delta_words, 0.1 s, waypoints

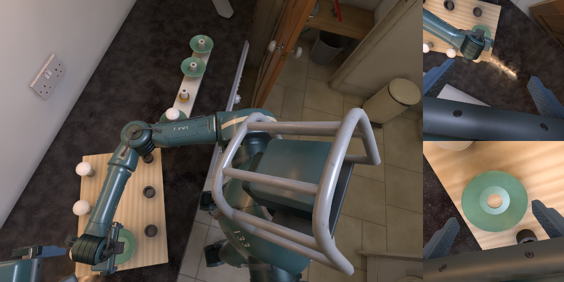R -247 836 -24, 0 100 -1, 0 1 100, 110. L -211 428 -80, 0 100 0, 13 0 -99, 110. Base. Camera 903, 6 92 39, 100 -7 0

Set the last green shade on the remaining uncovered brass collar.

R left 2 down 16 away 2 L right 0 B500500500
